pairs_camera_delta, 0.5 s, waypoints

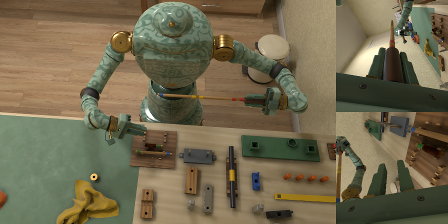R -112 85 1245, 90 25 36, -43 67 60, 21. L 338 -50 1197, -100 -6 3, -4 87 49, 25. Base. Camera 1295, 0 -46 -89

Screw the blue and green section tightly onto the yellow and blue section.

R: position x=+23 y=+68 z=+24 rotation rx=-43.5 ry=-22.6 rz=-16.5 | L: position x=+0 y=+0 z=+0 rotation rx=+60.0 ry=+3.2 rz=-1.8 grip=-25 | base forward=+0 left=+0 turn_left=+0.0
